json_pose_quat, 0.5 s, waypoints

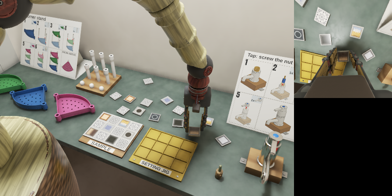R 408 -538 50, 1 -1 -100, -9 -100 0, 43. Camera -285 -439 773, 76 9 -64, 7 -100 -6
{"arm": {"position": [0.408, -0.538, 0.050], "rotation": [0.002, 0.999, -0.046, 0.006], "gripper": 0.043}}

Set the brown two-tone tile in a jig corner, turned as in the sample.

{"arm": {"position": [0.373, -0.468, 0.074], "rotation": [-0.001, 0.940, -0.340, 0.001], "gripper": 0.039}}
